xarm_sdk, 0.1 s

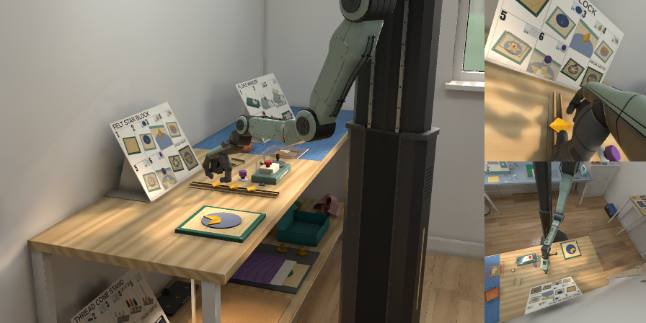R -35 -631 28, 7 -3 -100, -12 -99 3, 24, tips 22 26 129, 22 86 130, 8 52 90, -14 49 79. Base. Camera 1577 791 746, -75 -60 -29, -63 78 0
arm.set_servo_cartesian([-35.4, -630.6, 28.3, 178.5, -4.0, -7.1])
arm.set_gripper_position(178)
arm.move_thumb(21.9, 26.1, 128.9)
arm.move_index(22.5, 86.2, 130.4)
arm.move_middle(7.9, 52.4, 89.5)
arm.move_ring(-13.7, 48.6, 79.3)
base.move(0.0, 0.0, 0.0)

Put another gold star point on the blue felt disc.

arm.set_servo_cartesian([-34.9, -631.5, 15.1, 178.4, -3.9, -7.1])
arm.set_gripper_position(180)
arm.move_thumb(21.9, 25.7, 128.8)
arm.move_middle(7.9, 52.5, 89.6)
arm.move_ring(-13.7, 48.6, 79.4)
base.move(0.3, 0.0, 0.0)
